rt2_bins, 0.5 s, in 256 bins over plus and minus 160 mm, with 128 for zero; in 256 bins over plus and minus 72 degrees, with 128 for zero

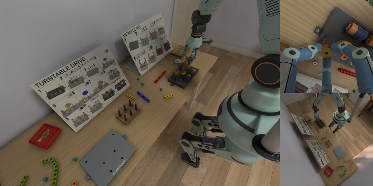R 333 -209 818, 0 0 -100, 5 100 0, 20, tips 0 -18 147, 16 9 146, -15 10 146. Base. Camera 108 572 1355, 44 -48 -76, -79 -62 -6

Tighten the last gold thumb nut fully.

0 128 128 128 128 128 24 245 128 128 128 128 128 128 128 128 128 128 128 128
